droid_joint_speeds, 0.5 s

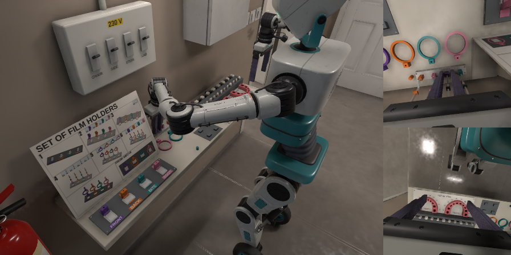R joints 99 57 -77 137 -71 100 -97, 290 -200 222, 0 0 -100, 0 100 0, 128. L joints 75 45 -85 82 75 -77 38, 562 279 32, 14 0 -99, 1 100 0, 22. Torso joints 381. Base. Camera -111 930 795, 45 -63 -63, -81 -59 2

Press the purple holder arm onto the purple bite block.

[0.00, 0.00, 0.00, 0.00, 0.00, 0.00, 0.00, 0.00, 0.02, 0.01, 0.01, 0.02, 0.01, -0.02, 0.00, 1.00, 0.000, 0.000, 0.000, 0.000]
